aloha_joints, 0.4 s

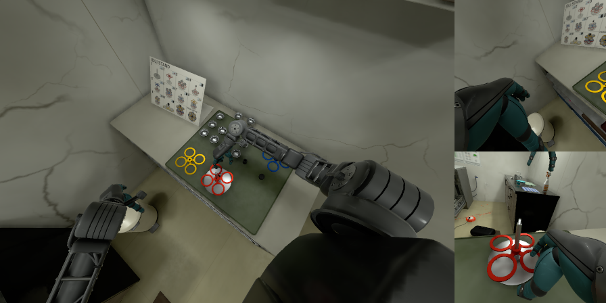R joints 2 31 -5 91 72 -84 -49, 412 -266 921, -31 18 -93, 52 86 -1, 42, tips 15 7 124, 15 86 125, 6 43 74, -10 40 66. L joints 49 37 -61 115 28 -87 63, 527 102 1107, 0 0 -100, -100 0 0, 96, tips 15 12 123, 21 -106 124, 4 -106 125, -13 -107 122. Torso joints 529. Base. Camera 201 -48 1673, 29 -35 -89, -76 -65 0
[0.853, 0.643, -1.064, 2.005, 0.484, -1.525, 1.093, 1.00, 0.015, 0.012, 0.123, 0.021, -0.106, 0.124, 0.004, -0.106, 0.125, -0.013, -0.107, 0.122, 0.030, 0.536, -0.085, 1.593, 1.251, -1.460, -0.856, 0.44, 0.015, 0.007, 0.124, 0.015, 0.086, 0.125, 0.006, 0.043, 0.074, -0.010, 0.040, 0.066, 0.529, 0.000, 0.000, 0.000]

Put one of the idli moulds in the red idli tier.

[0.853, 0.642, -1.064, 2.005, 0.484, -1.526, 1.093, 1.00, 0.015, 0.012, 0.123, 0.021, -0.106, 0.124, 0.004, -0.106, 0.125, -0.013, -0.107, 0.122, -0.073, 0.565, 0.110, 1.559, 1.272, -1.369, -0.814, 0.45, 0.015, 0.007, 0.124, 0.015, 0.087, 0.125, 0.006, 0.043, 0.074, -0.010, 0.040, 0.066, 0.529, 0.000, 0.000, 0.000]
